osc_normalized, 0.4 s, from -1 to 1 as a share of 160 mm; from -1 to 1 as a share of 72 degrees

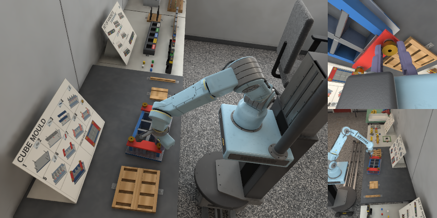R 509 250 93, 0 0 -100, -71 70 0, 27. Base. Camera 511 857 928, -1 -70 -71, -99 -8 10

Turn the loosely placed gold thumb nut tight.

[-0.037, -0.018, 0.005, 0.001, 0.000, -0.415, 0.99, 0.000, 0.000, 0.000]
